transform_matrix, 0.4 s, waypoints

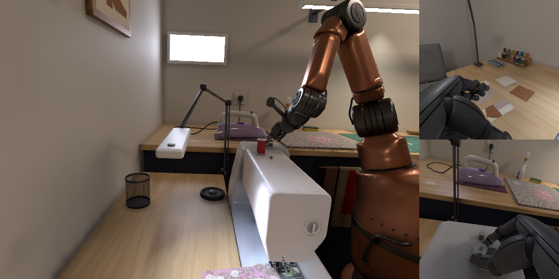R 241 -432 987, 22 -54 -82, -93 -37 -1, 8, tips 17 24 105, 14 51 106, 5 38 53, -9 36 47. L 516 54 954, 41 -61 -68, -87 -48 -9, 81, tips 13 10 103, 18 -89 104, 3 -89 105, -11 -90 102. Camera 972 -2 1171, -70 -68 -22, -70 71 4
right matrix: 0.297 -0.930 0.216 0.241 -0.760 -0.367 -0.537 -0.432 0.579 -0.005 -0.816 0.987; gripper: 0.008; thumb: 0.017 0.024 0.105; index: 0.014 0.051 0.106; middle: 0.005 0.038 0.053; ring: -0.009 0.036 0.047
left matrix: 0.274 -0.871 0.407 0.516 -0.625 -0.483 -0.614 0.054 0.731 -0.087 -0.676 0.954; gripper: 0.081; thumb: 0.013 0.010 0.103; index: 0.018 -0.089 0.104; middle: 0.003 -0.089 0.105; ring: -0.011 -0.090 0.102

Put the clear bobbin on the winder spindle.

right matrix: 0.296 -0.930 0.217 0.242 -0.761 -0.368 -0.535 -0.432 0.577 -0.007 -0.816 0.986; gripper: 0.021; thumb: 0.014 0.014 0.105; index: 0.015 0.063 0.106; middle: 0.005 0.037 0.057; ring: -0.009 0.035 0.050
left matrix: 0.274 -0.871 0.408 0.516 -0.625 -0.483 -0.613 0.054 0.731 -0.087 -0.677 0.954
